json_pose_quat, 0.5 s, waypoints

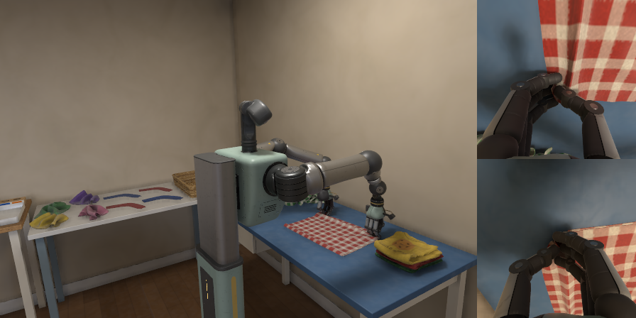R 662 -172 858, 0 -1 -100, -100 2 0, 0, tips 0 -4 141, 23 4 143, 0 13 146, -23 1 142. L 667 166 856, 0 0 -100, -100 4 0, 0, tips 0 4 141, 23 -1 142, 0 -11 145, -23 -2 142. Base. Camera -630 -1044 1559, 51 84 -21, 85 -53 -5
{"right": {"position": [0.662, -0.172, 0.858], "rotation": [0.003, 0.700, -0.714, 0.003], "gripper": 0.000, "thumb": [0.000, -0.004, 0.141], "index": [0.023, 0.004, 0.143], "middle": [0.000, 0.013, 0.146], "ring": [-0.023, 0.001, 0.142]}, "left": {"position": [0.667, 0.166, 0.856], "rotation": [0.001, 0.692, -0.722, -0.001], "gripper": 0.000, "thumb": [0.000, 0.004, 0.141], "index": [0.023, -0.001, 0.142], "middle": [0.000, -0.011, 0.145], "ring": [-0.023, -0.002, 0.142]}, "base": [0.000, 0.000, 0.000]}

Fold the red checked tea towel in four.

{"right": {"position": [0.658, -0.173, 0.862], "rotation": [0.004, 0.700, -0.714, 0.002], "thumb": [0.000, 0.010, 0.133], "index": [0.023, -0.002, 0.142], "middle": [0.000, -0.003, 0.141], "ring": [-0.023, -0.001, 0.142]}, "left": {"position": [0.663, 0.165, 0.862], "thumb": [0.000, -0.010, 0.133], "index": [0.023, 0.001, 0.142], "middle": [0.000, 0.002, 0.141], "ring": [-0.023, 0.001, 0.142]}}
